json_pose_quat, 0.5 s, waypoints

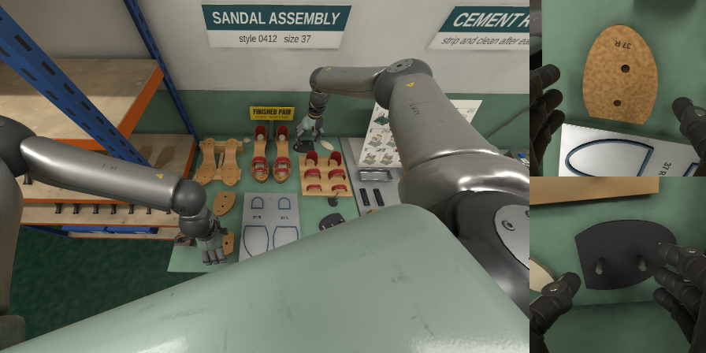R 634 -427 57, 0 0 -100, 35 94 0, 66, tips 0 -43 145, 23 40 146, 0 40 146, -23 40 146. L 297 89 59, 0 1 -100, 98 -21 0, 99, tips 0 59 145, 23 -57 147, 0 -57 147, -23 -57 147. Base. Head -19 58. Camera 121 -24 704, 50 -17 -85, -33 -94 0
{"right": {"position": [0.634, -0.427, 0.057], "rotation": [0.000, 0.179, 0.984, -0.001], "gripper": 0.066, "thumb": [0.000, -0.043, 0.145], "index": [0.023, 0.040, 0.146], "middle": [0.000, 0.040, 0.146], "ring": [-0.023, 0.040, 0.146]}, "left": {"position": [0.297, 0.089, 0.059], "rotation": [0.005, -0.777, -0.630, -0.004], "gripper": 0.099, "thumb": [0.000, 0.059, 0.145], "index": [0.023, -0.057, 0.147], "middle": [0.000, -0.057, 0.147], "ring": [-0.023, -0.057, 0.147]}, "base": [0.000, 0.000, 0.000], "head": [-0.334, 1.013]}

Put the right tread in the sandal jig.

{"right": {"position": [0.637, -0.423, 0.026], "rotation": [0.006, 0.179, 0.984, 0.005], "gripper": 0.065, "index": [0.023, 0.041, 0.146], "middle": [0.000, 0.041, 0.146], "ring": [-0.023, 0.041, 0.146]}, "left": {"position": [0.298, 0.089, 0.059], "index": [0.023, -0.058, 0.147], "middle": [0.000, -0.058, 0.147], "ring": [-0.023, -0.058, 0.147]}}
